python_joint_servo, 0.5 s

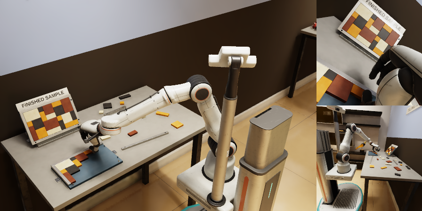R joints -61 18 98 -76 62 78, 512 483 899, 24 -1 -97, 97 -2 24, 17, tips 24 40 155, 24 94 156, 9 62 105, -14 59 91, -30 55 83. Torso joints 350. Base. Camera -754 1153 1982, 64 -57 -52, -66 -75 2
arm.servo_j([-1.059, 0.309, 1.710, -1.319, 1.079, 1.365])
arm.gripper.move(0.017)
arm.move_thumb(0.024, 0.040, 0.155)
arm.move_index(0.024, 0.094, 0.156)
arm.move_middle(0.009, 0.062, 0.105)
arm.move_ring(-0.014, 0.059, 0.091)
arm.move_little(-0.030, 0.055, 0.083)
torso.move(0.350)
base.move(0.000, 0.000, 0.000)

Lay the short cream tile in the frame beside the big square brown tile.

arm.servo_j([-0.869, 0.231, 1.755, -1.132, 1.061, 1.208])
arm.move_thumb(0.024, 0.039, 0.155)
arm.move_ring(-0.014, 0.057, 0.094)
arm.move_little(-0.030, 0.055, 0.085)
